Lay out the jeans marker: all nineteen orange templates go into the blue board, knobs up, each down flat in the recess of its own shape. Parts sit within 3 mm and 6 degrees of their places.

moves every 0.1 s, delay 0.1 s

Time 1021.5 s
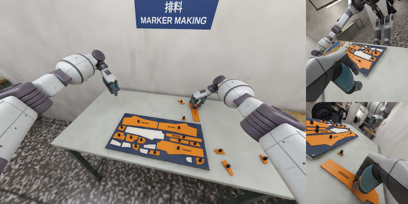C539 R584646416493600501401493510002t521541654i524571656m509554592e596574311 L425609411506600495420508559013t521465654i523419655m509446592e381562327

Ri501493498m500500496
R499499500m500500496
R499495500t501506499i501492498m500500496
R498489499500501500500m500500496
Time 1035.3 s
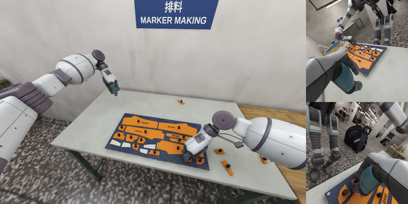C539 R546643313495600495405493470013t521534653i523580655m509556584e652577252 L425609411506600495420508559013t521465654i523419655m509446592e381562327

R500495500t500501500m500498505
R500490500t500501500i500499500m500499505
R503482499500501500500
R508474499500503500500
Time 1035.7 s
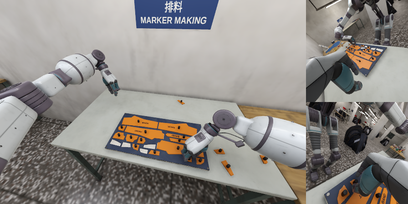C539 R546641313495600495405493470014t521534653i523582655m509554591e653575252 L425609411506600495419508559013t521465654i523419655m509446592e381562327

R521477497500507500500m500500501
R534487494500511500500
R546496492501516501500e521480448
R554499491501519501500e521476439
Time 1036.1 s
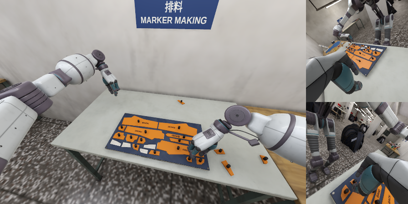C539 R554632312495600496402494479013t521534653i523581655m509554592e658570243 L425609411506600495419508559013t521465654i523419655m509446592e381562327

R557500490501520501500e517476437
R556501490501520500500e512477440
R552504491501519500500e508478446
R547507493501517500500
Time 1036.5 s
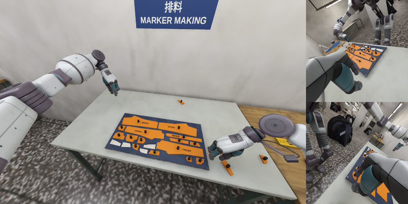C539 R577632309493600499401493508013t521534653i523581655m509554593e665560217 L425609411506600495419508559013t521465654i523419655m509446592e381562327

R534513495501512500500
R520517497501507499500
R509515499
R503509500
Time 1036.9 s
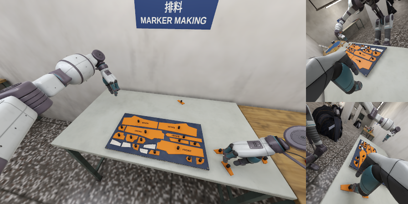C539 R592636306492600502404492526013t521534653i523581655m509554593e666555204 L425608411506600495419508559013t521465654i523419655m509446592e381562327

R500505500
hold
R499500500
hold
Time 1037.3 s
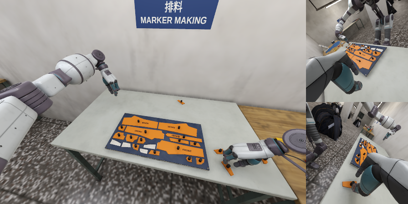C539 R594640306493600502404493527013t521534653i523581655m509554593e666555204 L425609411506600495419508559013t521465654i523419655m509446592e381562327

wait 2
R500504500
R501508499t500502500i500496500
R501511499t500505500i501493500
R501512500t500505500i501493500
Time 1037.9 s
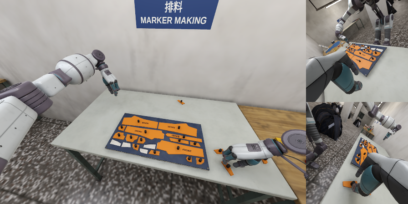C539 R593641306493600502404493527012t521535653i523581655m509554593e666556204 L425609411506600495420508559013t521465654i523419655m509446592e381562327

R500510500t500505500i501493500
R500507500t500505500i501493500
R500504500t500504500i501493500
Rt500501500i500497499
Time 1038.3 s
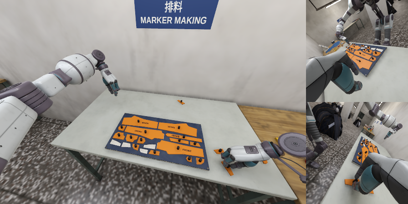C539 R593645306493600502404493527002t521540653i524572656m509554593e666557205 L425609411506600495420508559013t521465654i523419655m509446592e381562327

Rt501504499i501494498m500500499
Rt501506498i501493497m500499496
Rt501508498i502492498
Ri501492498m500500496
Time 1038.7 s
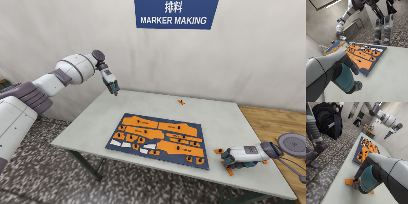C539 R593646306493600502404493527001t521541653i524571655m509554591e666557205 L425609411506600495420508559013t521465654i523419655m509446592e381562327

R500499500m500500496
R500495500m500500496
R498489501
R489476502500498500500m500500496
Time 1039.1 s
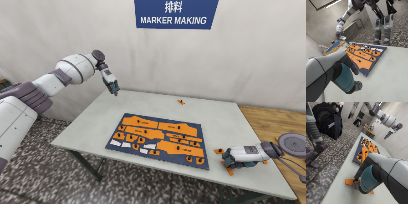C539 R593645306493600502404493527001t521541653i524571656m509554587e666557205 L425609411506600495420508559013t521465654i523419655m509446592e381562327

R478467504500495500500
R464469507500492500500e499503524
R453478510500490500500t501507498m500501498
R446488512499489500500
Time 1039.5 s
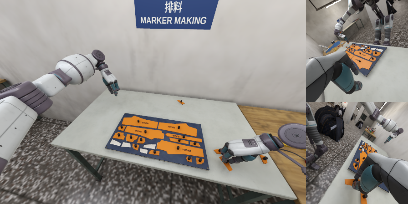C539 R585633308493600502402493521001t521541653i524570656m509554582e666557209 L425608411506600495420508559013t521465654i523419655m509446592e381562327

R444496512499489500500
R444500512500489501500e488520553
R444500512500489501500e485517555
R444500512500489500500
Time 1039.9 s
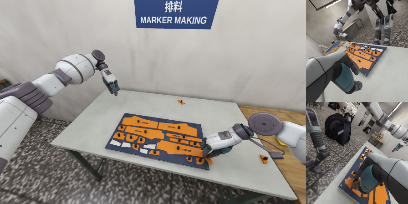C539 R561630312493600500400493504001t521541653i524570656m509555581e662565230 L425609411506600495420508559013t521465654i523419655m509446592e381562327

R444500512501488500500
R444500511501488500500
R444499511500489500500e470514556
R444500511500489500500e466511556
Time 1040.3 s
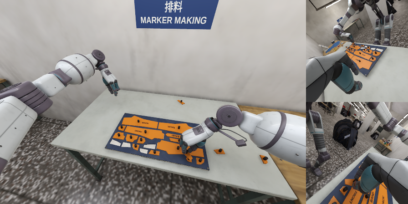C539 R537630317494600500401494487001t521541653i524570656m509555581e652573254 L425609411506600495419508559013t521465654i523419655m509446592e381562327

R444500512500489501500e462511554
R444500512500489501500e458511552
R444500512501489500500e455510550
R444500511501489500500e452508547
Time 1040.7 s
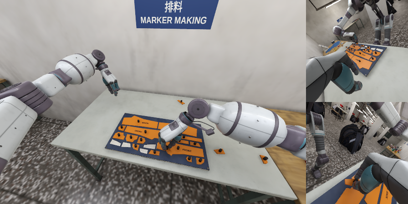C539 R513630322494600498405493471001t521541653i524570656m509555581e636578278 L425609411506600495420508559013t521465654i523419655m509446592e381562327

R444500511501488500500e450507544
R444499512501488500500e447505542
R444500511500489500500e445504538
R444499512500489500500e443502535
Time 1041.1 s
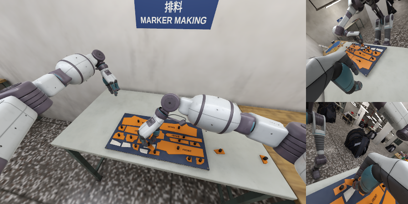C539 R488631327495600497411494454001t521541653i524570656m509555581e614581298 L425609411506600495419508559013t521465654i523419655m509446592e381562327

R444500512501489501500e441502531
R444500511501489501500e440501528
R444499511501489500500e438499524
R446500511501489500500e438498520
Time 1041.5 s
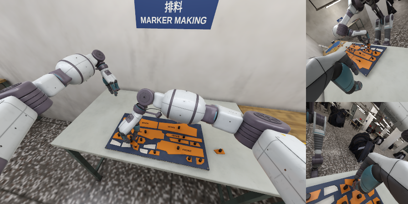C539 R467631331495600496419493442001t521541653i524570656m509555581e588581311 L425609411506600495419508559013t521465654i523419655m509446592e381562327

R449502511501490500500e441497516
R461508508501493500500
R475513505501495500500
R489519503
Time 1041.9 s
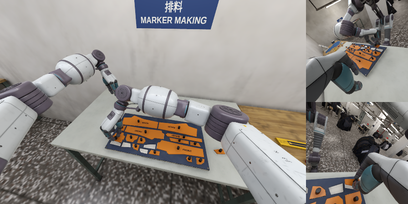C539 R443632336496600495430494429001t521541653i524570656m509555581e564581318 L425609411506600495420508559013t521465654i523419655m509446592e381562327

R497522501
R500518500
R500510500
hold
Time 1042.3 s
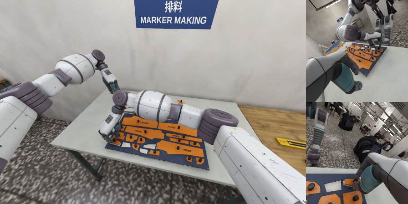C539 R440640337496600496431494428001t521541653i524570656m509555581e559585317 L425608411506600495420508559013t521465654i523419655m509446592e381562327

R500501500
hold
hold
hold
R500501499500500501500
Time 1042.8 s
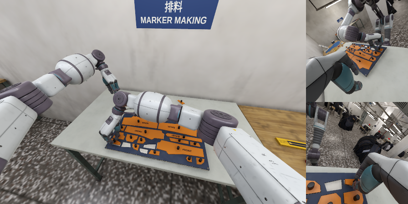C539 R440641337496600496431494428001t521541653i524570656m509555581e559586317 L425608411506600495419508559013t521465654i523419655m509446592e381562327

R500503499
R501504500
R500504500e500498500
R500504500
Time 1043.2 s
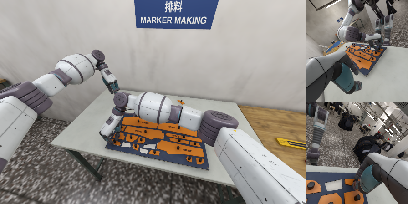C539 R440642337495600496431494428001t521541653i524570656m509555581e559587317 L425608411506600495420508559013t521465654i523419655m509446592e381562327

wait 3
Rt501505499i501494498
Rt500502500i500498500
R500500500t500499500i500501500
hold
Rt500499500i500501500
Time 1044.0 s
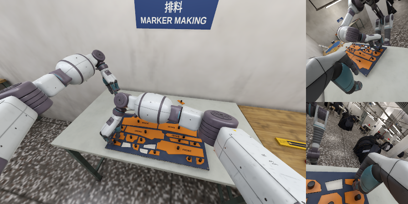C539 R440643337495600496431494428002t521540654i524571656m509555581e559586317 L425609411506600495420508559013t521465654i523419655m509446592e381562327

Rt500499500i500501500
Rt500497500i499503500
Rt500493500i499508499m500500503
Rt501493500i499510499m500500506
R500498500t500496500i499507499m500500504
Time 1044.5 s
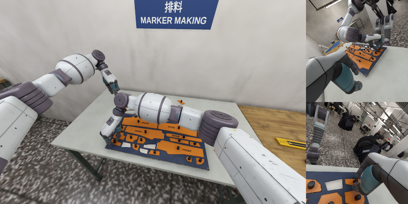C539 R440643337495600496431494428010t521535654i523576655m509554582e559587317 L425609411506600495420508559013t521465654i523419655m509446592e381562327

R501493500t500499500m500498505
R505487504500502500500t500502500m500498505
R513482511500506500500
R523482520499510500500m500500503
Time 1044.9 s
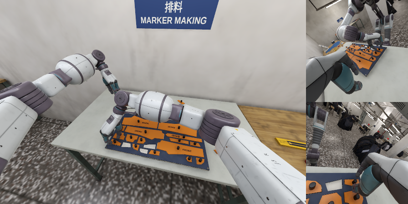C539 R441640337495600496430494429014t521533654i523581655m509553588e560585317 L425609411506600495420508559013t521465654i523419655m509446592e381562327

R535489528499514500500m500501502e535492497
R541497533500517500500e541495493
R544500536500519500500m500501502e541497490
R544500537500519500500m500501502e539498489
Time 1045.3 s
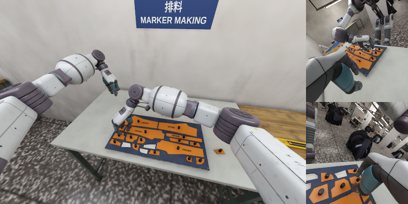C539 R454635348495600497418494443013t521534654i523582655m509553591e574582316 L425609411506600495419508559013t521465654i523419655m509446592e381562327

R545500536500518500500e537497489
R544500536500518500500e534497488
R544499537500519500500e531496488
R544500536500519500500e529496488
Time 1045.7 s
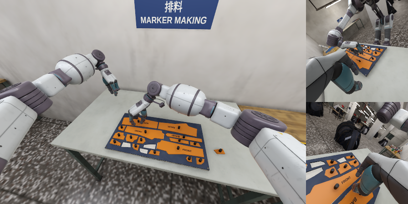C539 R475635366494600498404493472013t521534654i523582655m509554593e589581311 L425608411506600495420508559013t521465654i523419655m509446592e381562327

R545501536501519500500e528496488
R544500537501519500500e525495489
R544500536501518500500e522495490
R544500536501518500500e519495491
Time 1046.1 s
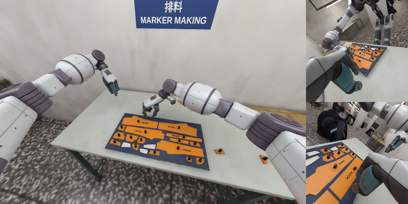C539 R492635380493600500400493496013t521534654i523582655m509554593e601579306 L425609411506600495419508559013t521465654i523419655m509446592e381562327

R544500537500519500500e517495491
R544500536500519500500e515495492
R544501536501519500500e513495494
R544500536501519500500e511494495
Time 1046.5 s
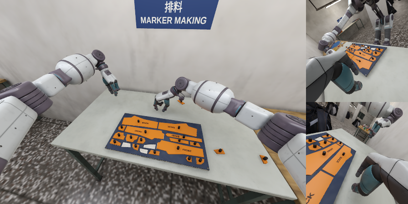C539 R513635398493600501404493527013t521534654i523582655m509554593e608577303 L425609411506600495419508559013t521465654i523419655m509446592e381562327

R543500536501519500500e509494496
R543500536501518499500e506494498
R544501536501518499500e504494500
R544500536501519500500e502494501
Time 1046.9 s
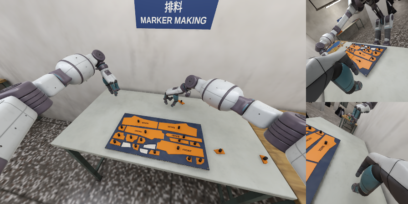C539 R532635413494600503415493552013t521534654i523582655m509554593e611575302 L425609411506600495420508559013t521465654i523419655m509446592e381562327

R544500536501519500500e499494502
R542501536501519499500e495494505
R540502534501518499500e493495508
R535505530501515499500e492496507
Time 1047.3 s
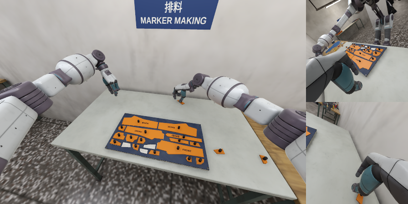C539 R551635429495600505433493574013t521534654i523582655m509554593e611572303 L425609411506600495419508559013t521465654i523419655m509446592e381562327

R525509522501511499500
R514510513501507499500
R505509505
R500506501
